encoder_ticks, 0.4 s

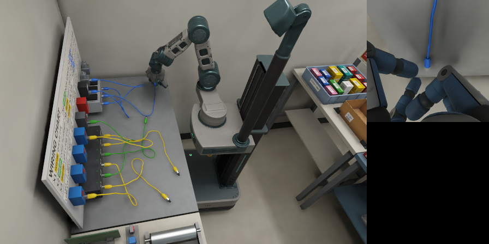R joints 84 -80 13 133 29 29 24, 354 -331 884, 1 -43 -91, 72 -63 30, 43, tips 0 -31 128, -24 0 98, 0 30 157, -30 0 157. Torso joints 570. Base. Camera 415 835 1916, -15 -62 -77, -99 12 10
3002,1139,2191,3564,2377,2374,2326,43,0,-31,128,-24,0,98,0,30,157,-30,0,157,570,0,0,2048

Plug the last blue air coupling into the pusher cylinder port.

3000,1158,2237,3559,2364,2338,2350,42,0,-31,128,-23,0,98,0,30,157,-30,0,157,570,0,0,2048
